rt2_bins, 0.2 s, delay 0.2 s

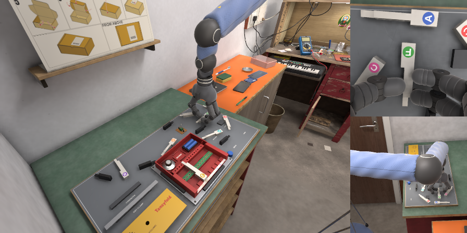R 712 -341 28, -1 0 -100, -89 46 1, 6, tips 0 -16 158, 15 13 160, -15 13 160. Camera 629 293 524, 25 -75 -60, -96 -29 -4

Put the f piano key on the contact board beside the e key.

0 126 152 146 129 130 93 255 128 128 128 128 128 128 128 128 128
